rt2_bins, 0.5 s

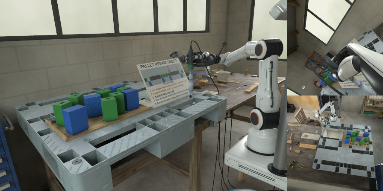R 540 -22 1265, 0 100 4, 100 0 6, 26, tips 23 45 175, 29 93 177, 6 92 177, -18 91 173, -40 93 155. Base. Camera -223 1093 1396, 72 -63 -28, -67 -74 -6

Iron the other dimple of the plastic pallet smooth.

0 127 128 129 128 128 128 235 128 128 128 128 128 128 128 128 128 128 128 128 128 128 128 128 128 128
